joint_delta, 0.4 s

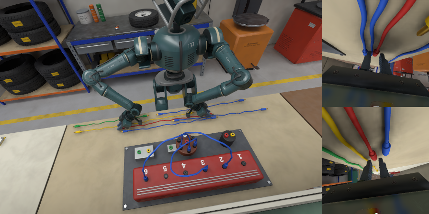R joints 80 67 -126 120 -139 96 -22, 308 -447 24, 2 -71 -70, 100 3 0, 20. L joints 84 9 -128 109 -100 100 13, 304 173 22, 3 71 -70, -100 4 0, 23. Torso joints 411. Base. Camera 870 -172 832, -65 2 -76, 13 99 -8

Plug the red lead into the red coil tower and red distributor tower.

R500464487495516499534500 L493499495493491493499500
